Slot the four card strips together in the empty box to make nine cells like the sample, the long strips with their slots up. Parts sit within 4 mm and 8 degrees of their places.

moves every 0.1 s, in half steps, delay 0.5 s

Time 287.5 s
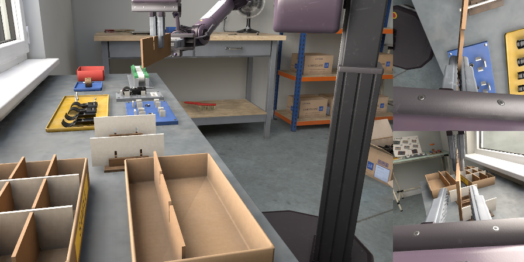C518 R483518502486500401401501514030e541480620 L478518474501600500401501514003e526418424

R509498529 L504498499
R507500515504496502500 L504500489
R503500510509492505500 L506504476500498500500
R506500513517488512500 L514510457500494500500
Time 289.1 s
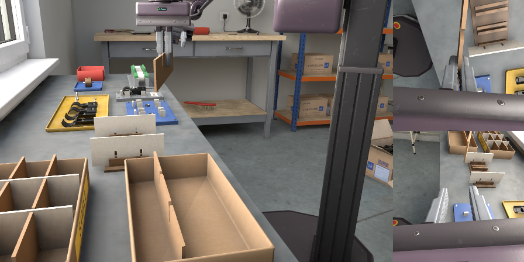C518 R488519525510540409405478480030e543449623 L486527443501600500400501504003e546420414

R507500528527480517500e501458470 L519516432498492501500
R506498529527480517500e503460469 L519516432500494500500
R507498530528480515500 L520516434500494500500
R506498529528482515500 L520516434498494501500
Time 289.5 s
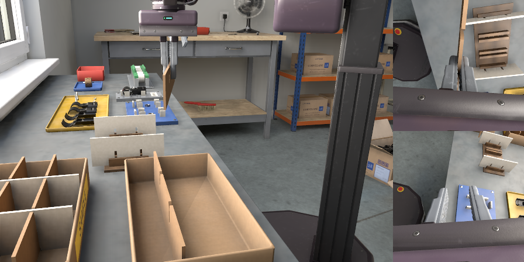C518 R489519530515557419411473464030e543441620 L489530430501600500400501499003e551419415

R506498529528482515500 L519516432498494501500
R504498530526480515500 L519516432500492500500
R504498530526480515500 L519516432500492500500
R504498530528480515500 L517516433498494501500
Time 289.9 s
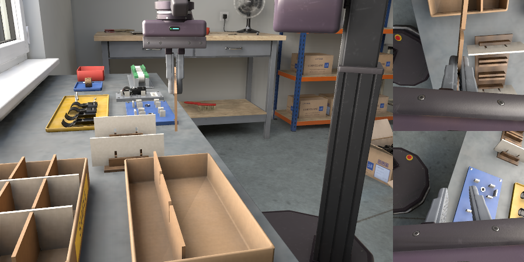C518 R490520536518575436421472445030e544431614 L493535414500600500400500493003e553419415

R504498530528482515500 L519516432498494501500
R504496530527482517500 L520516434500492500500
R503494531527480517500 L520516434500492500500
R503496531528480515500 L519516432498494501500
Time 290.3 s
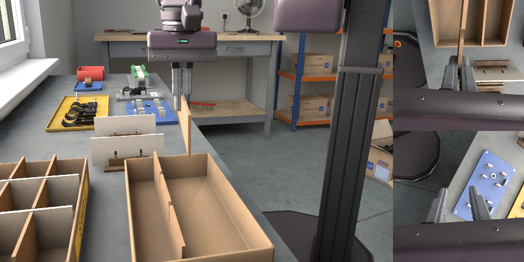C518 R490519544516590459436478427030e547417601 L497539396500600500401500487003e553421413

R503496529527482514500 L517514436498494501500
R502496522519486510500 L514512454
R502496514511492507500e504496483 L510506471499496498500
R502498509 L505500488
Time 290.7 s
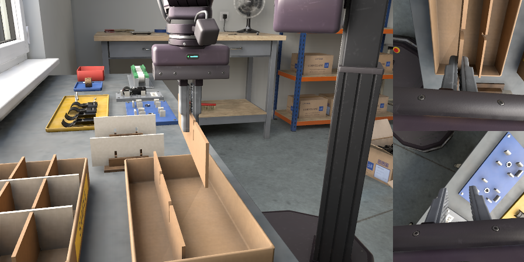C518 R491519549510597478448487416030e550411592 L500543383500600500402500483003e552423412

hold
hold
hold
hold
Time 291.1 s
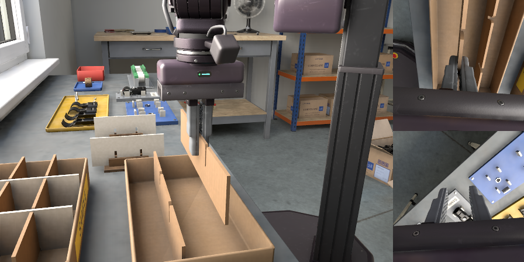C518 R491518555501600499461499408030e555405581 L504547369500600500402500478003e549428409

hold
R503500500
hold
hold
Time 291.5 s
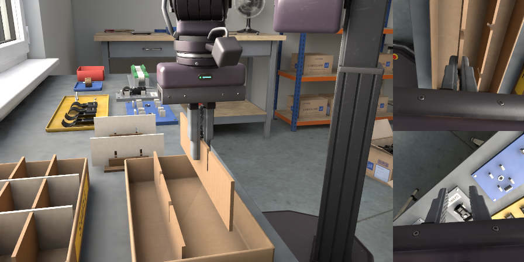C518 R491518556500600500462500408030e555405581 L504547368501600499403501477003e549428409

hold
L504504502500502503500
L503512503
L501518502
L500522500
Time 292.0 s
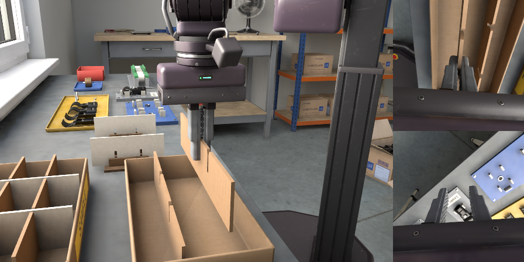C518 R491518556500600500462500408030e555405581 L504547368501600500403501477003e549428409

L503524500
L504528502
L501530502
L501530502
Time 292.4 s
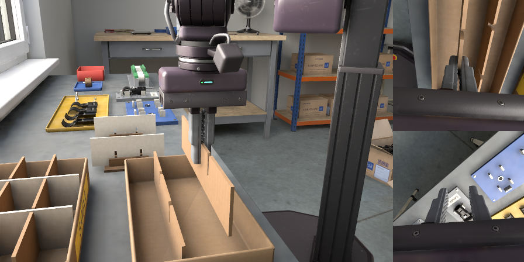C518 R491518556500600500462500408030e555405581 L504549368500600500402499478003e549429409

L503530503
L503528503
L503522503
L501516502
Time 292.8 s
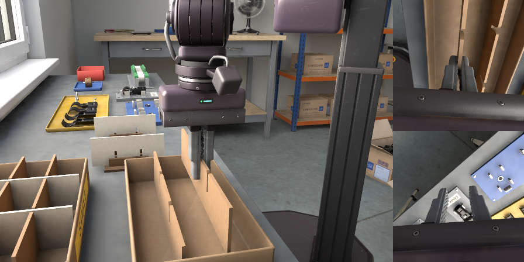C518 R491518556500600500462500408030e555405581 L504557368500600500402500478003e547434407

L503510500
L503504500
L501502502
hold
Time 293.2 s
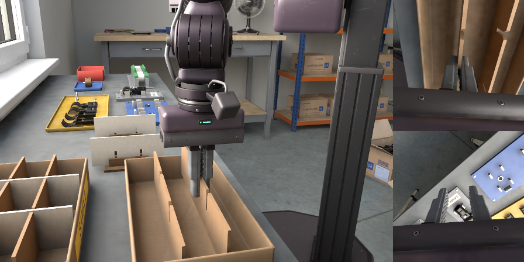C518 R491518556500600500462500408030e555405581 L504563368500600500402500478003e545437405

hold
L503498500500500500510
L503498500500500500506
hold
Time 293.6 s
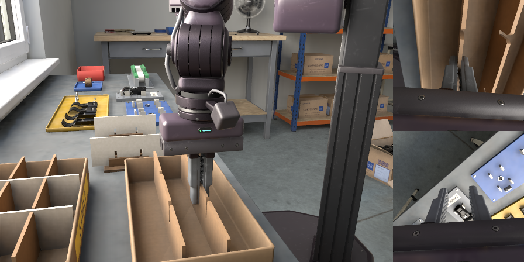C518 R491518556500600500462500408030e555405581 L504565368499600500402499478003e544439405

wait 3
L503496503500500500508
L503490503
L503480500500500500518
L503462500
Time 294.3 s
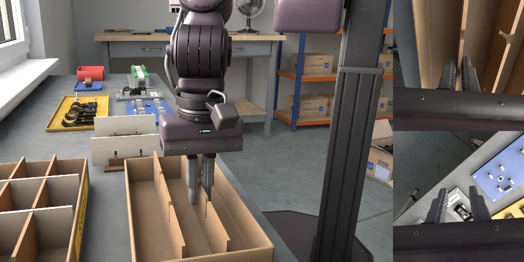C518 R491518556500600500462500408030e555405581 L504565368500600500402500478008e544439405

L501446502
L496446508500506500500
L493454516500512500500
L483468527500522500500
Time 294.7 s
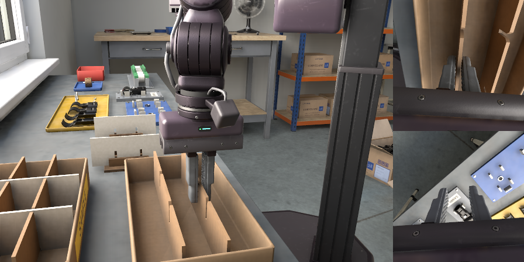C518 R491518556500600500462500408030e555405581 L504563368500600500402500478022e545437405

L474480537500534500500
L471490543502538499500
L469496541500538500500
L469500541500538500500
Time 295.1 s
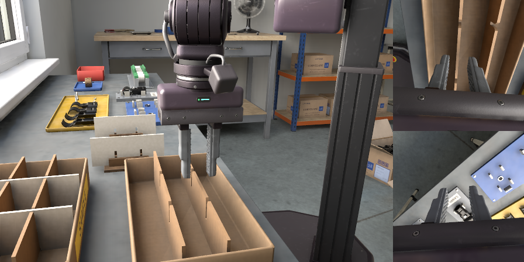C518 R491518556500600500462500408030e555405581 L503553369500600500402500481026e547432407

L471498543500536500500
L471498543501536502500
L472498541501538502500
L471498543500538500500
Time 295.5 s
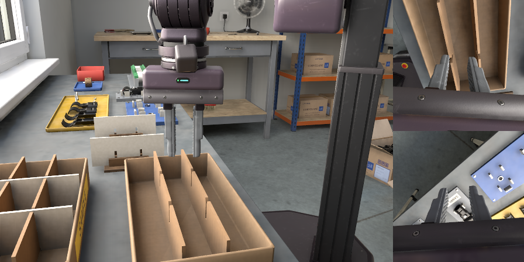C518 R491518556500600500462500408030e555405581 L496550379500600500401500510026e545428410

L471498543500536500500
L471500543500538500500
L471498543500538500500
L472498541500536500500
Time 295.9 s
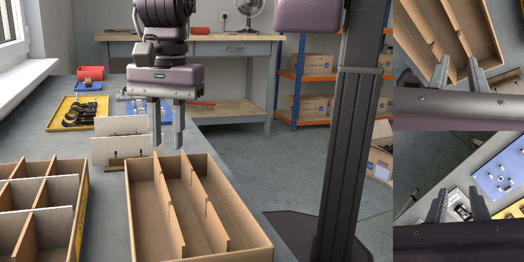C518 R491518556500600500462500408030e555405581 L490550387500600500406500535026e542427411

L472498541500536500500
L471498543501538502500
L471498543501538502500
L471502543500538500500
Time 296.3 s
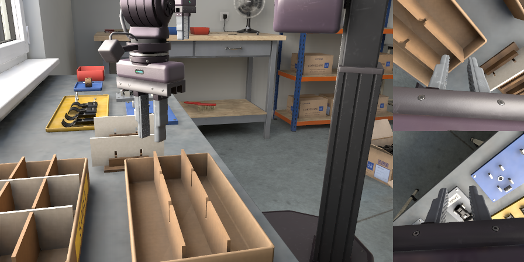C518 R491518556500600500462500408030e555405581 L482550396500600500421500561026e537427412

L471508543500536500500
L469510541500536500500
L472510539500536500500
L480510529501526502500
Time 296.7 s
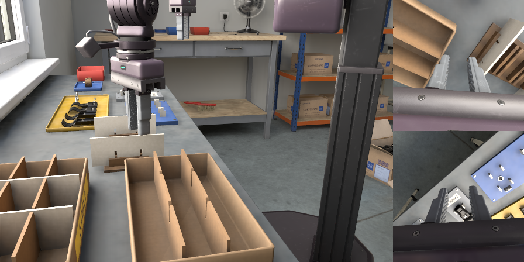C518 R491518556500600500462500408030e555405581 L475550405500600500442500581026e533428413

L490508519501516502500
L498502510
hold
L503498500
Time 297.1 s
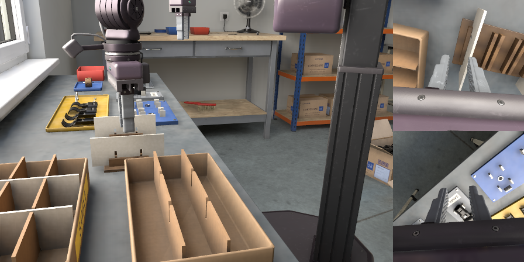C518 R491518556500600500462500408030e555405581 L467552416501600500471500596026e525432415

hold
L503500500
L501510502498500501500
L500522500
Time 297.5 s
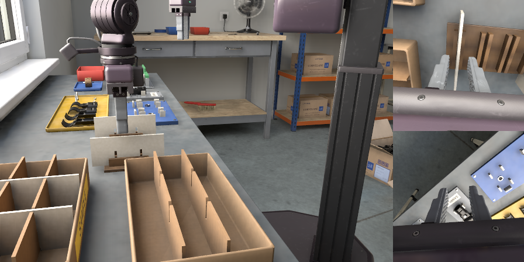C518 R491518556500600500462500408030e555405581 L466554418500600501478500597026e523433415

L503532500
L504538499
L503532500
L503522500
L503510500
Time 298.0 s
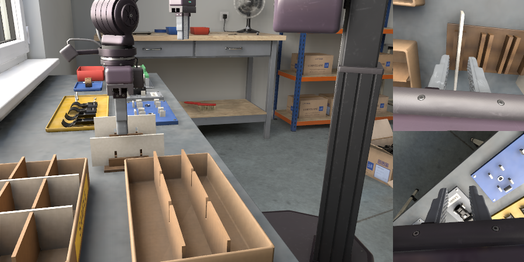C518 R491518556500600500462500408030e555405581 L465555418500600500477500597026e523434415

hold
hold
L503498500500502500474
L503498500
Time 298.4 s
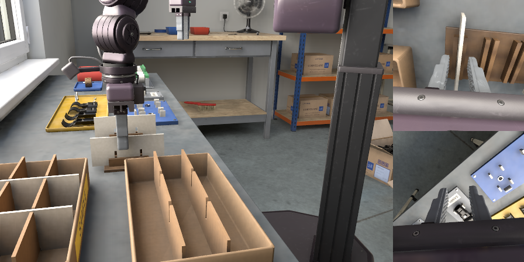C518 R491518556500600500462500408030e555405581 L465563418500600500477500597026e521440413

hold
hold
hold
hold
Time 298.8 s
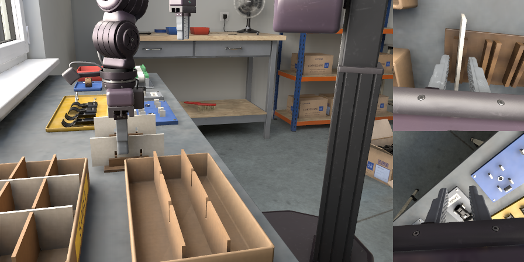C518 R491518556500600500462500408030e555405581 L465564418500600500478500597026e520442413

L503494500
L503482500
L504468502
L504446502
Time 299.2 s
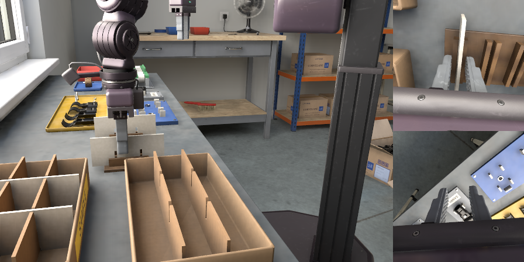C518 R491518556500600500462500408030e555405581 L465565418500600500478500598005e520442413

L504430499
L508432488
L517444473
L530458449
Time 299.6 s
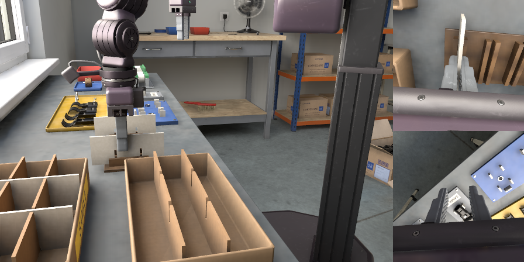C518 R491518556500600500462500408030e555405581 L465562418500600500478500598003e521439414

L542472426
L545484416
L545490416
L546494418
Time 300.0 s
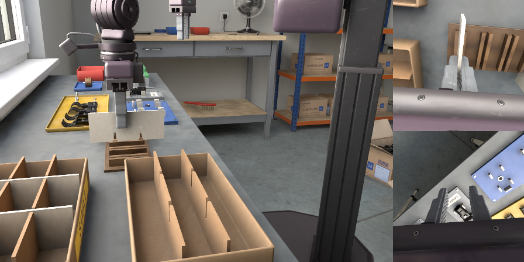C518 R491518556500600500462500408030e555405581 L466549416500600500478500598003e526428416

L546496418497498500500
L546496418
L546498415
L546504415
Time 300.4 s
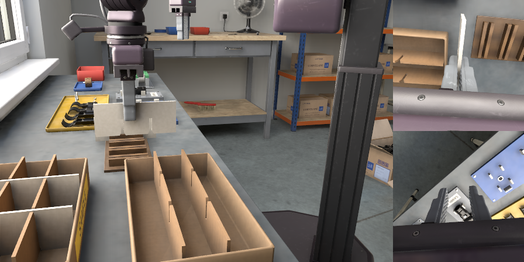C518 R491518556500600500462500408030e555405581 L474544402500600500478500598003e532424416

L547508416
L546510418
L544508422
L534510443
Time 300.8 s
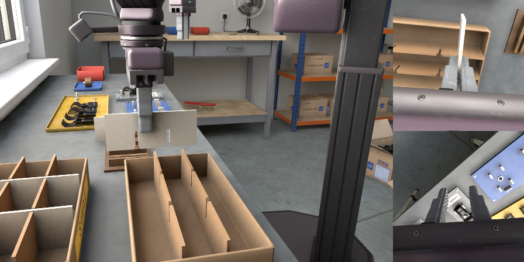C518 R491518556500600500462500408030e555405581 L483543383500600499477501597003e535423415

L520508465
L510504484
hold
L503498503500500500500
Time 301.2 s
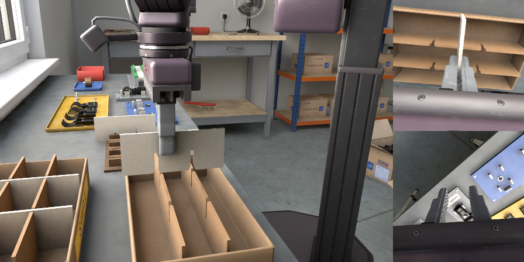C518 R491518556500600500462500408030e555405581 L494545361500600499477501597003e536429411

hold
hold
L503506500
L501514502503502500500
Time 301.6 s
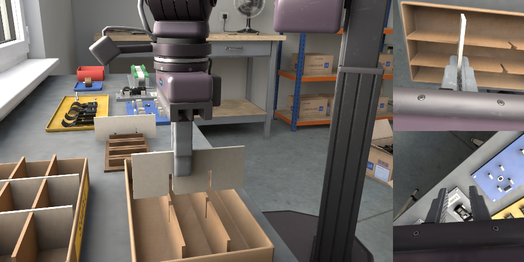C518 R491518556500600500462500408030e555405581 L498547354500600499477501597003e536432410

L501514502
L501512502
hold
hold
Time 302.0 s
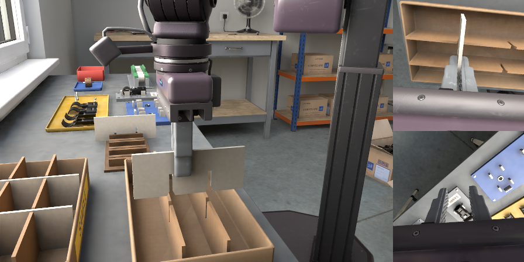C518 R491518556500600500462500408030e555405581 L498547355500600499478501597003e536432410

L504498502
hold
L503498500
L503500500
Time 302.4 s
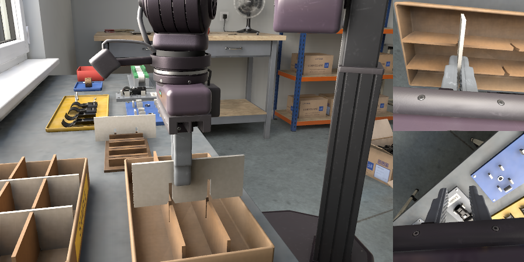C518 R491518556500600500462500408030e555405581 L498551355500600501478499598003e535434409

L503502500
L503504500
L503506500
L503506500
